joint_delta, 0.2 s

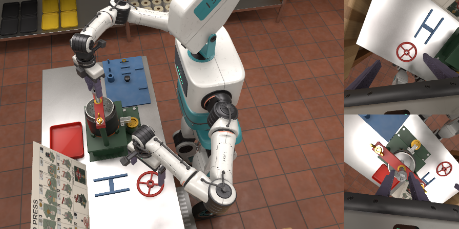R joints 107 12 -82 73 104 -105 -149, 487 -37 326, 0 0 -100, -54 84 0, 42. L joints 103 74 -92 128 100 -96 -87, 340 300 205, 0 0 -100, 62 -79 0, 128. Torso joints 389. Base. Camera 387 879 1409, -13 -56 -82, -98 22 1

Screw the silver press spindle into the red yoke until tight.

R489498518500485489338481
